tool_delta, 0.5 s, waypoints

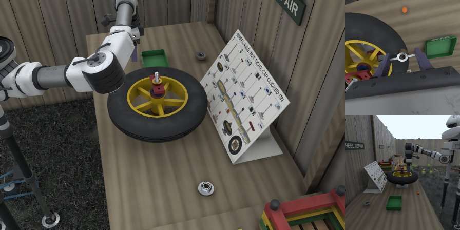R -142 798 1102, 1 100 0, -24 0 97, 59. Base. Camera 1823, 0 71 70, 100 -1 0

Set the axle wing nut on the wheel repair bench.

R525573630500500500490 B500500500
